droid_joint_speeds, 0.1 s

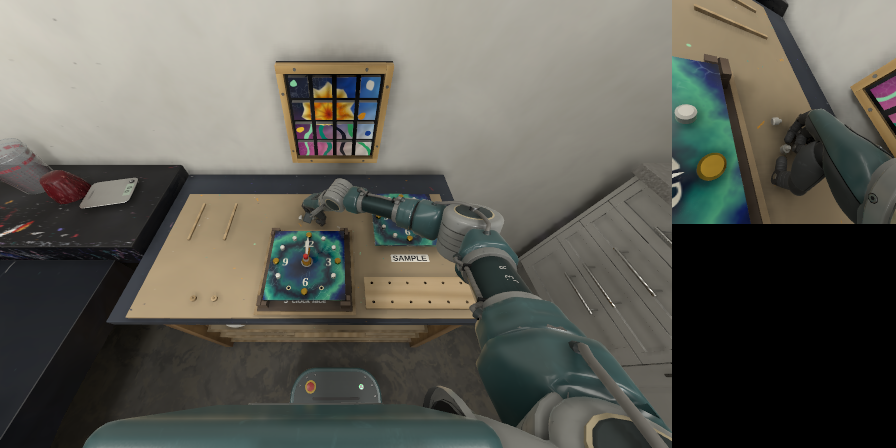R joints 65 18 -91 69 60 -37 16, 615 75 808, 0 1 -100, 71 71 1, 12, tips 17 28 106, 17 66 108, 6 43 74, -10 40 66, -22 39 60. Torso joints 743. Base. Head 0 54. Camera 128 -2 1455, 59 0 -81, 0 -100 0

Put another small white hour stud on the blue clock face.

[0.00, 0.00, 0.00, 0.00, 0.00, 0.00, 0.00, 0.92, 0.000, 0.051, -0.001, -0.001, -0.043, 0.004, 0.000, 0.000, 0.000, 0.000, 0.000, 0.000, 0.000, 0.000, 0.000, 0.000, 0.000, 0.000, 0.00, 0.00, 0.00]
